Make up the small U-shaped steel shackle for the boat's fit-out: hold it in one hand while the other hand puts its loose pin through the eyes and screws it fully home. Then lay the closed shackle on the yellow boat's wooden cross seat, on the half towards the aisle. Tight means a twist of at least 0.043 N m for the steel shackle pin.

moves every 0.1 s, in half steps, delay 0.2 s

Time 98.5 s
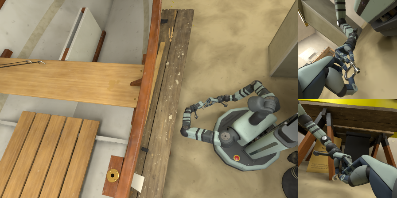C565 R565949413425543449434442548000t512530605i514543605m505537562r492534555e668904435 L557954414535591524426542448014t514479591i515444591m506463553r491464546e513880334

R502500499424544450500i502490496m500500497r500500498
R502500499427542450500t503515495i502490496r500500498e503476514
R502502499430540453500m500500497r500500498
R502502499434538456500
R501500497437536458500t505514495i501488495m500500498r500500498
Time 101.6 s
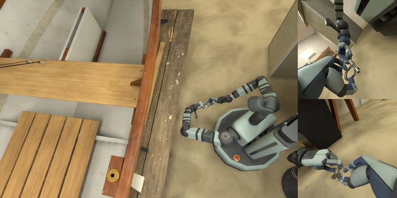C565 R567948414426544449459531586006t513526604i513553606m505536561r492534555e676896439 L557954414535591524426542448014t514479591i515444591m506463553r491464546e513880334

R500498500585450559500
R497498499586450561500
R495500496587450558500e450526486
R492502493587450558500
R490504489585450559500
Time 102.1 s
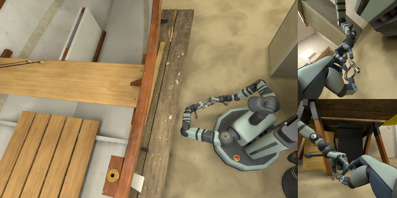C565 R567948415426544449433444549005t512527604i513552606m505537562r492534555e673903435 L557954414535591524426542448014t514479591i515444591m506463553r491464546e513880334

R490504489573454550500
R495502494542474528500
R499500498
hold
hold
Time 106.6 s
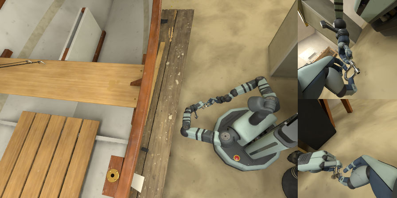C565 R567948414426544449469546583006t513526604i513552606m505537558r492534553e674896439 L557954414535591524426542448014t513479591i515444591m506463553r491464546e513880334

R499496503579456556500m500500502
R499496503585452559500
R500496500588450560500m500500502
R496498497588448560500e457522491
R495502494587450558500
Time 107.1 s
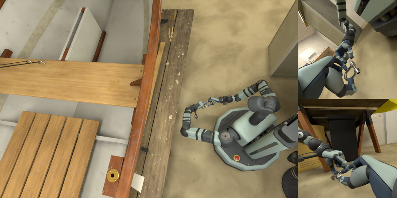C565 R567948415426544450434463565005t513526604i513552606m505537561r491534555e678903435 L557954414535591524426542448014t513479591i515444591m506463553r491464546e513880334

R491504491584450557500
R487504489584450557500
R493504490563462542500
R498502496527482517500
R500500500506496503500 Lt502490495
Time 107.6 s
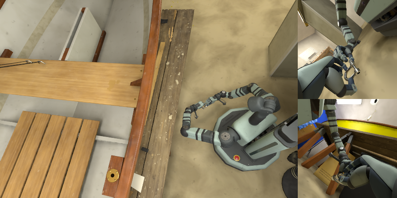C565 R565949413425543450460410482006t513526604i513552606m505537562r491534555e661908431 L557954414535591524426542448014t513479591i515444591m506463553r491464546e513880334

hold
Ri500499500
R500496500t500503500i501495500
R500496500499500498500t500504500i501494500
R500496500492504493500t500504500i501494500
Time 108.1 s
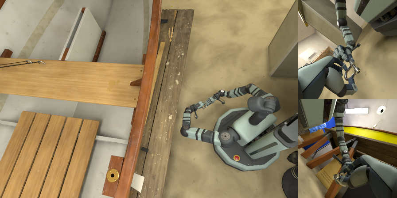C565 R565949412425543450465410475005t513526604i513552606m505537562r491534555e657908430 L557954414535591524426542448014t514479591i515444591m506463553r491464546e513880334

R500498500482512487500t500504500i501494499
R500500500462524475500t500504500i501495499
R500500500438536460500t500502500i500497499e556498504
R500500500425544451500t500504498i500495498
R500500500424544450500t502508497i501491497m500500497r500500498
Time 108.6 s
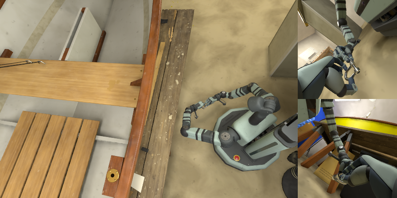C565 R564949413425544450449414500000t512530605i514545606m505537562r491534555e661907432 L557954414535591524426542448014t514479591i515444591m506463553r491464546e513880334

R502500499424544450500t502512496i502489496
R502500499423546448500r500500498
R500500500423546448500i502489496m500500497r500500498e528490506
R500500500423546448500t503511496r500500498
R502502499427544450500m500500497r500500498
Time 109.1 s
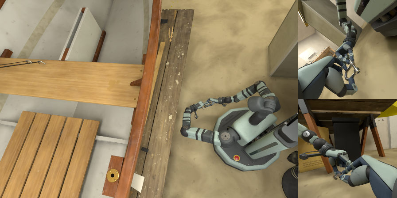C565 R565949413426544449435473571000t512532604i515543605m505537559r491534553e674904434 L557954414535591524426542448014t514479591i515444591m506463553r491464546e513880334

R501500497431540455500m500500497r500500498e486476516
R501500497435538457500
R501500497437536456500m500500498r500500498
R502500499437536456500t504510496m500500498r500501498e446478517
R503502501436538455500
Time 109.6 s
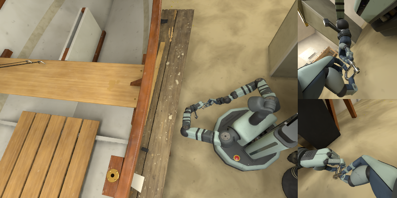C565 R565949412425543450472549583000t512532604i515543606m505537555r491534551e674899437 L557954414535591524426542448014t514479591i515444591m506463553r491464546e513880334

R502502499429540451500m500501498r500501498
R500500500426544449500
R500500500422544446500e430484496
R500498500440534459500
R501498497472516481500
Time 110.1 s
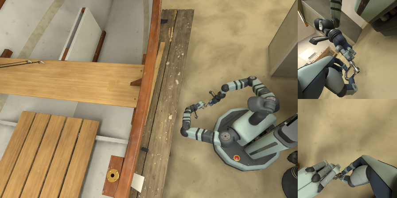C565 R565950412425544450529589535000t513531604i515542605m505538553r491535548e657893440 L557954414535591524426542448014t515479591i515444591m506463553r491464546e513880334

R499498498
hold
hold
hold
hold
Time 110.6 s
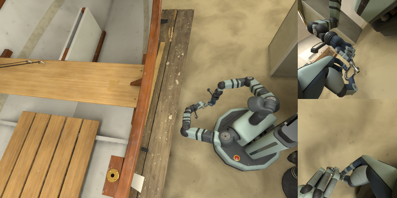C565 R566950412426544450544589513000t513531604i515543605m505538553r491535548e651892439 L557954414535591524426542448014t515479591i515444591m506463553r491464546e513880334

R498500501
Rt504512496r500501499
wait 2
R501498502502498504500t503508497i500493497
R501498502505496504500t501502499i500498499
R501500502505498504500t500499500i500501500
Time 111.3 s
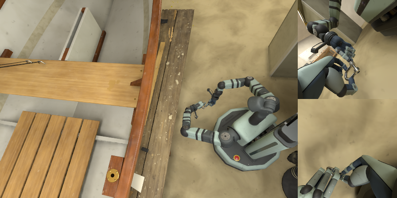C565 R565950412426544450544589513000t513531604i515543605m505538553r491536547e651892439 L557954414535591524426542448014t514479591i515444591m506463553r491464546e513880334

R501498502507496505500
R503498501520488512500t500499500
R504496503534480523500i500501500
R506496503556466538500t500496500i500503500e556514503
R507494505574456551500t500495500i499507500m500499503r500499503
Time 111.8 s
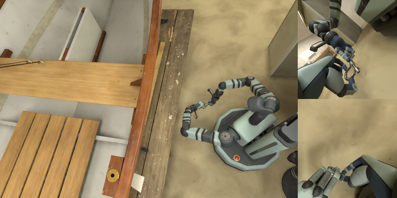C565 R565949412426544450537590524000t512529604i515544606m505538553r491536547e653892440 L557954414535591524426542448014t515479591i515444591m506463553r491464546e513880334

R509494504574458551500t501496500i499507500m500500505r500498505
R506494503567462546500t500499500i498505500m500500505r500498506
R504496503563462544500m500500504r500499505
R502498504563464544500t500502501i499501500m500501503r500499504e554532474
R501498502564464545500m500500502
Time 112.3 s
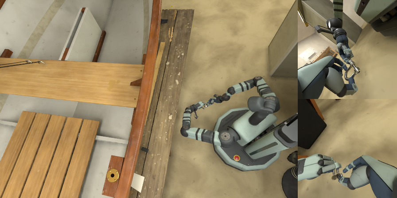C565 R567948414426543449484563576007t512525604i514551606m505538557r491534551e671896439 L557954414535591524426542448014t514479591i515444591m506463553r491464546e513880334

R501498502571460549500m500500502
R499498503579456556500t500501500r500500501e508528480
R498496501585452559500
R500496500588450560500m500500501
R496498497588450560500e458520493
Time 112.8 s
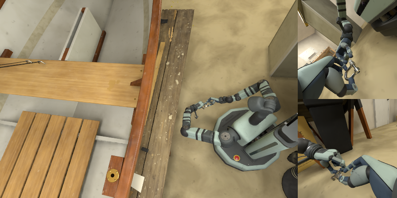C565 R567948415426544449440491580006t512526605i513552605m505538560r492534555e680903434 L557954414535591524426542448014t514479591i515444591m506463553r491464546e513880334

R493502495587450558500
R491504491586450557500m500499501
R490504489584450557500
R493504490563462542500
R497502495527482517500
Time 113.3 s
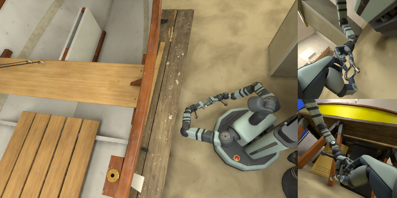C565 R566948414425544450446416507005t512527605i513552605m505537561r491534556e667907432 L557954414535591524426542448014t514479591i515444591m506463553r491464546e513880334

R500500500
R500498500500500500500
R500498500
Rt500501500i500499500
Rt500505500i500496500
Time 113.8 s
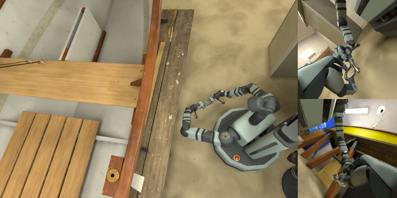C565 R565949413425543450465410475005t512527605i513552605m506537562r491534556e658908430 L557954414535591524426542448014t514479591i515444591m506463553r491464546e513880334

R502498499499500498500t500506500i500495500
R502498499492504493500t500506500i500494500
R500500500482512487500t500506500i501494500
R500500500462522475500t500501499i501494499
R500498500438536460500t501505498i501495498e556502500
R500498500425544451500t502510496i502491496m500500498r500500498
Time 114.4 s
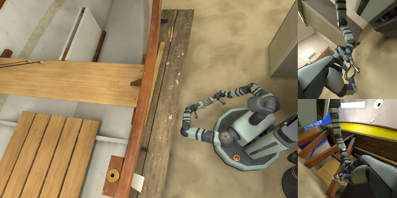C565 R565949413426544450456411487000t512532605i513547606m505537562r491534556e660908431 L557954414535591524426542448014t514479591i515444591m506463553r491464546e513880334

R501500502424546450500t503515495i502490496m500500497
R500502500424546450500t502513495r500500497
R500500500423544448500i501490496m500500497e538494500
R500500500423544448500m500500497r500500498
R502500499423546448500t503512496r500500498 Lt499490496
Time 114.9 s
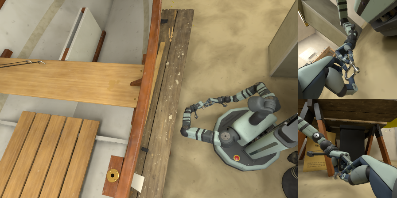C565 R565949413426544449433457561000t512533604i515545606m505537559r492534553e674907432 L557954414535591524426542448014t515479591i515444591m506463553r491464546e513880334

R502502499427544450500
R502502499430542453500t504512496m500500497r500500498e484480517
R500500500433540454500
R502500499437538456500r500501498
R502500499437536456500e443480516
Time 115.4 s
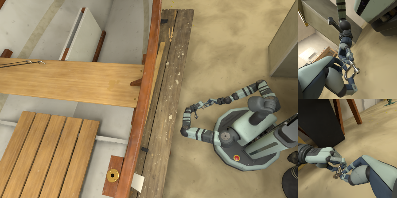C565 R565950412425543449464538585000t512533604i514545605m506537555r492534550e676902435 L557954414535591524426542448014t513479591i515444591m506463553r491464546e513880334

R501502502433538454500m500501499r500501498
R501500502429542451500
R503500501426544449500
R502500499422544446500
R502498499443532460500m500500499r500501499
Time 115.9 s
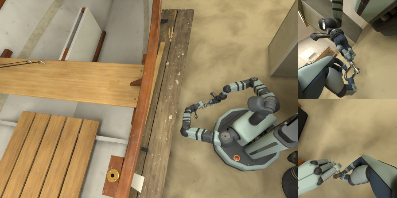C565 R565950412425543450517586548000t512533604i514545605m506538553r491535548e661896439 L557954414535591524426542448014t513479591i515444591m506463553r491464546e513880334

R502498499476514483500
R500498500494502497500
hold
Rt503511496i501491496
R500500500503500501500t501505499i500496499
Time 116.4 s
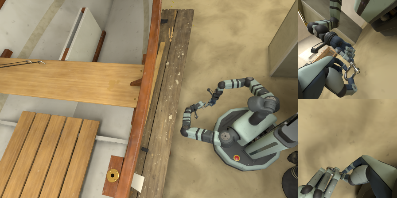C565 R565950412425544450543589513000t512533604i514545605m506538553r491536547e651893439 L557954414535591524426542448014t513479591i515443591m506463553r491464546e513880334

R499500498504498503500t500499500i501500500
R501500497505496504500i500501500
R502500499506496503500t500499500
R503498501516492510500i499501500
R504498503528484519500t500499500i499502500
